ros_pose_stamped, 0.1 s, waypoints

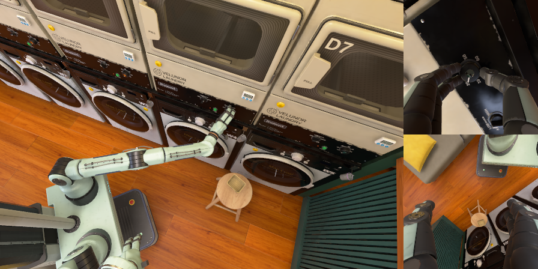R 349 -330 1307, 0 0 -100, 0 100 0, 152, tips 0 -92 177, 15 90 178, -15 90 178. L 1001 225 1091, 79 61 -6, -31 30 -90, 36, tips 0 30 177, 15 -29 179, -15 -28 178. Camera 549 -318 2194, 20 38 -90, 92 -40 4
right_pose: {position: {x: 0.3485, y: -0.3300, z: 1.3066}, orientation: {x: 0.000, y: 1.000, z: 0.000, w: 0.000}}
right_gripper: {position: 0.1523}
right_thumb: {thumb_x: 0.0000, thumb_y: -0.0918, thumb_z: 0.1767}
right_index: {index_x: 0.0152, index_y: 0.0901, index_z: 0.1782}
right_middle: {middle_x: -0.0152, middle_y: 0.0901, middle_z: 0.1782}
left_pose: {position: {x: 1.0009, y: 0.2248, z: 1.0905}, orientation: {x: -0.569, y: 0.456, z: -0.158, w: 0.666}}
left_gripper: {position: 0.0361}
left_thumb: {thumb_x: 0.0000, thumb_y: 0.0298, thumb_z: 0.1770}
left_index: {index_x: 0.0152, index_y: -0.0292, index_z: 0.1786}
left_middle: {middle_x: -0.0152, middle_y: -0.0284, middle_z: 0.1780}

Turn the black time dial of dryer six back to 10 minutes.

right_pose: {position: {x: 0.3484, y: -0.3300, z: 1.3067}, orientation: {x: 0.000, y: 1.000, z: 0.000, w: 0.000}}
left_pose: {position: {x: 1.0025, y: 0.2262, z: 1.0901}, orientation: {x: -0.577, y: 0.438, z: -0.179, w: 0.666}}
left_gripper: {position: 0.0178}
left_thumb: {thumb_x: 0.0000, thumb_y: 0.0030, thumb_z: 0.1658}
left_index: {index_x: 0.0152, index_y: -0.0088, index_z: 0.1714}
left_middle: {middle_x: -0.0152, middle_y: -0.0088, middle_z: 0.1712}
